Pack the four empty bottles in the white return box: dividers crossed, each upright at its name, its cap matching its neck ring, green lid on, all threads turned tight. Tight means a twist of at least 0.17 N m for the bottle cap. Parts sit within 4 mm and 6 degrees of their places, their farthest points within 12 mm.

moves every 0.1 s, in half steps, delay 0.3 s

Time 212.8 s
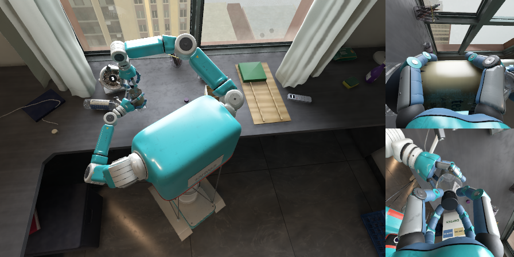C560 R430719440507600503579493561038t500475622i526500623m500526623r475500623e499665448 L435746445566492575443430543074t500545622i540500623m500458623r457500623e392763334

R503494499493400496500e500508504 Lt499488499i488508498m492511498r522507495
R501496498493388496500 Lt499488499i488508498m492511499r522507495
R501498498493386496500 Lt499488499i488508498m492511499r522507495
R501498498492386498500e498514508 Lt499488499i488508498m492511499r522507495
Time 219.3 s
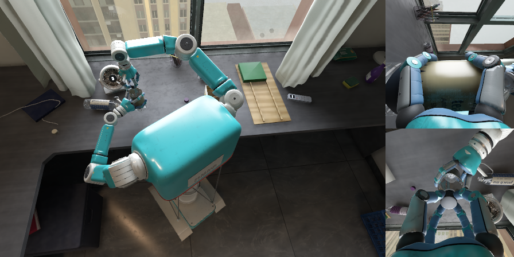C560 R430718440506600502440502580023t500480622i518500622m500516622r481500622e499667449 L436746445566492575443429543073t500545622i540500622m500459623r457500623e392763334

R502496497508604502500i467497476r534498475 Lt499488499i489508498m492511498r522507495
R502496497508586502500i467497476r534497475 Lt499488499i489508498m492511498r522507495
R503498499498466499500i467497477r534497475 L501498498500500500500t499486498i490508498m492508499r521507495
Rt500526483i467497476m500467476r534497475 Lt499489499i492508499m492508500r520507496
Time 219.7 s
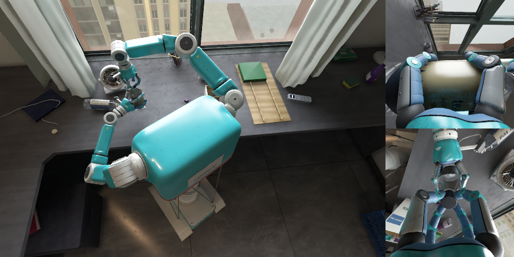C560 R430718440506600502514497599023t500480622i518500622m500516622r481500622e499664448 L436746445566492574443430543072t500545622i539500622m500460622r458500622e392763334

Ri467497476r534497475 L498498499t499489499i493508500m492508500r520507496
Ri467497476r534497475 Lt499490499i493508500m492508500r520507496
Ri467497476r534497475 Lt499490499i493508500m492509499r520507496
R503496499501506498500i467497476r534497475 Lt499490499i492508499m492509499r519507496
